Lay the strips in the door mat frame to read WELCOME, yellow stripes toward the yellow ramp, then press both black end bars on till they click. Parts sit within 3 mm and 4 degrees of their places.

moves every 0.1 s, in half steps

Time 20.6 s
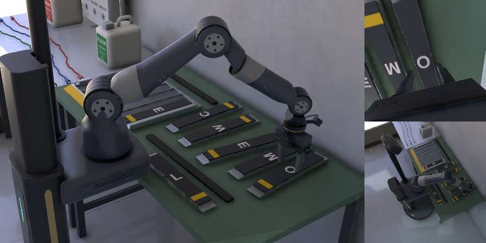C530 R587748607499600500564501423059e521637603

R504534504
R500516500
R497504500500502497493
R497500500
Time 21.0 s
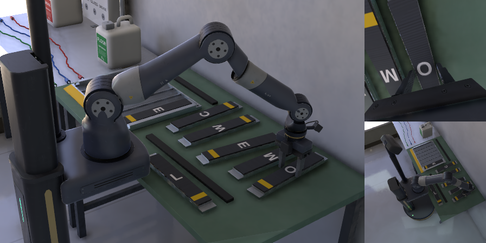C530 R588753608500600500564500423054e523641603

R497502500500500500460
R499500499500500500460
R499500499500500500490
R499500499500500500490
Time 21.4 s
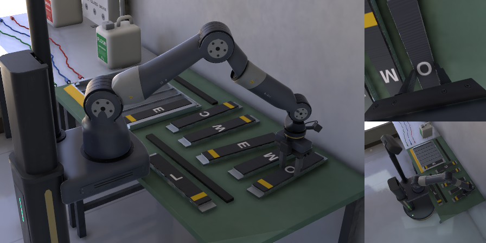C530 R588753608500600500564500423049e523641603

R499498499500500500490
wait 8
R499474499
R496448501
R484426515
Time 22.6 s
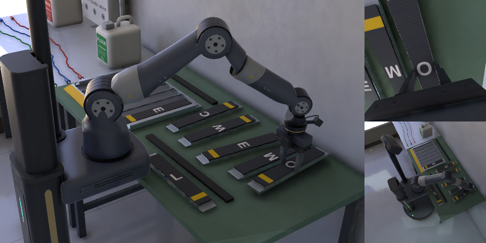C530 R588747608500600500564500423049e521637603

R464424535
R440446561
R421478582500502500500
R414496592
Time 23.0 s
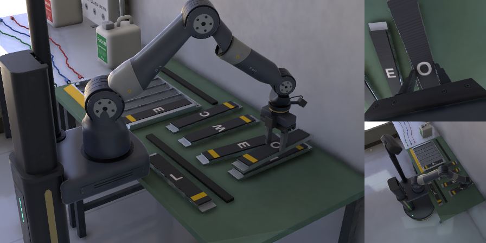C530 R574738623501600500563499422049e511625609

R412498593501502501500
R412498591
R412498591
R412498591500502500500
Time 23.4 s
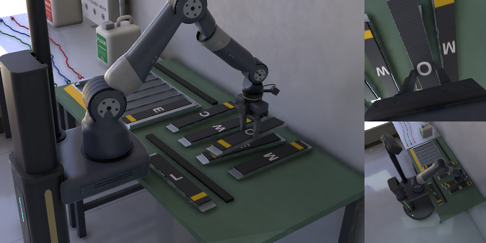C530 R557738640500600500562500422049e502618620

R414498589
R412498591501502501500
R414496592
R412498591501502501500
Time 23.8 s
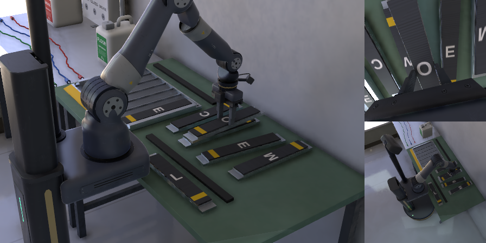C530 R539738660500600500561500421049e492615630

R414498589
R415496591
R414498592500502500500
R412498591
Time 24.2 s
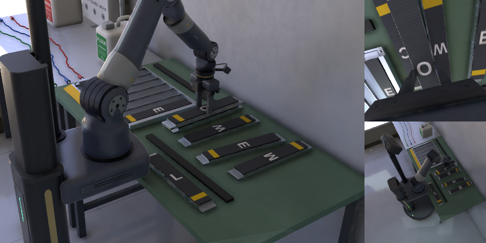C530 R520738680500600499560499420049e483614641

R412498591501502501500
R414496592
R417498589501502501500
R415498591
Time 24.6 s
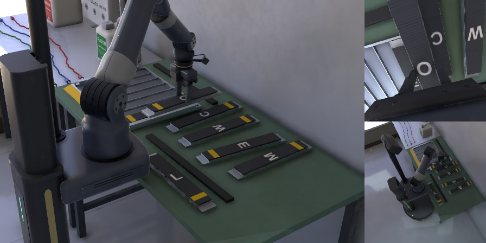C530 R499738703500600499558499419049e473616651

R414498589
R412496591503502500500
R415498588
R422498581500502500500
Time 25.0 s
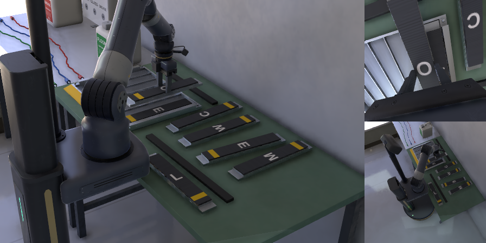C530 R483738721500600500557500418049e463622661

R432496571
R447496557
R460498542
R478498521
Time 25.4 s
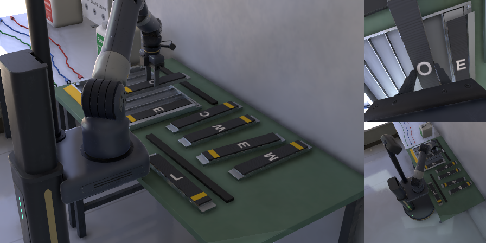C530 R470738734500600499557499418049e457627668

hold
hold
R500498497501502501500
hold
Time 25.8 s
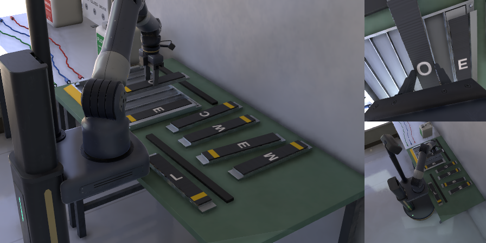C530 R469738735500600500556500417049e457628669

R500496497
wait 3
R501496496
hold
hold
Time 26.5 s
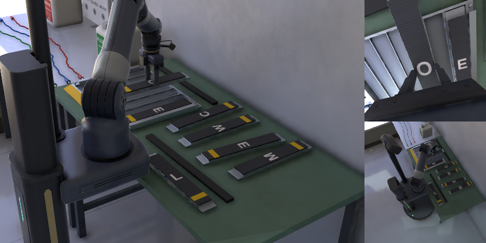C530 R470738734499600500556500417049e457627668

hold
R482508487501500499500
R464522474503500497500
R455534465
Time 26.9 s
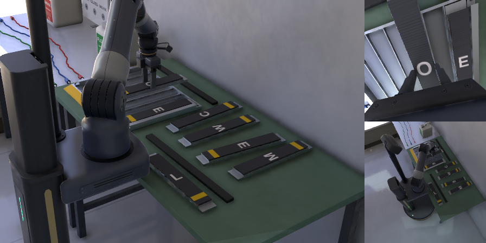C530 R466740732501600501556500417049e455626668

R457540467501502499500
R473540478500502497500
R490532490
R496518496
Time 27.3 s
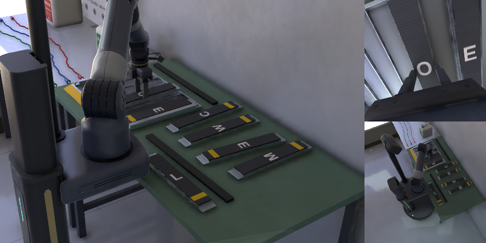C530 R460749728502600501556499417049e452628670

R496504496501500501500
R497502497500500503500
R500506497497500506500
R500508497
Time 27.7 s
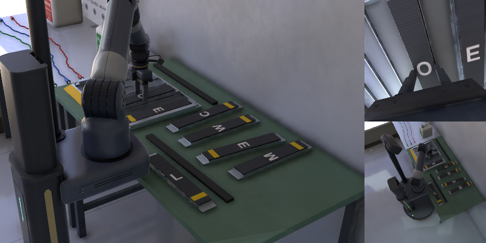C530 R459751727500600500556500417049e452629670

R500508497499500501510
R500504497500500500505
hold
R501498499
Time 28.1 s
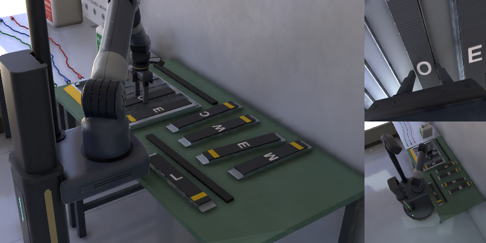C530 R459752727499600499556500417054e453630671

hold
hold
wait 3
R500474497
R504450493500504500500
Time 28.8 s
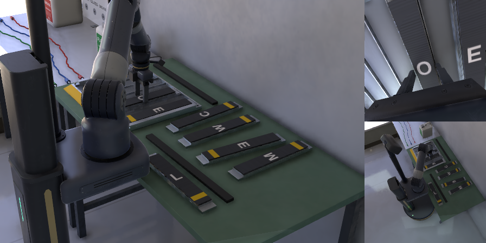C530 R460750727499600500556500417054e453629670

R530442474500522500500
R560452453500544500505
R586470433500560500500
R599488424500570500500
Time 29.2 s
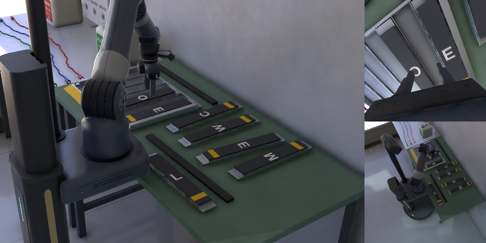C530 R471740718499600500529500404059e458620661

R602498421500574500500
R603498419500576500500
R604498418499576499500
R604500418499574499500
